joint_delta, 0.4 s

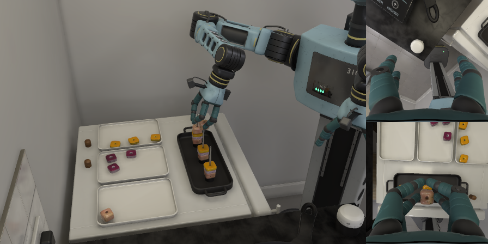R joints 113 71 -102 133 -102 93 2, 427 -282 174, 34 -22 -91, -53 -85 0, 0, tips 19 -10 128, 19 6 126, -19 21 131, -19 -21 131. L joints 118 47 -89 109 -64 104 -25, 399 164 284, 0 0 -100, 0 -100 0, 112, tips 19 66 131, 19 -66 131, -19 -66 131, -19 66 131. Torso joints 683. Base. Camera 1164 384 837, -59 -59 -56, -70 71 -1

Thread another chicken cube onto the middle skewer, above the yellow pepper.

R475505484507468478507500t500501499i500500500m500484494r500516494 L500499500499500500500500 B500500500
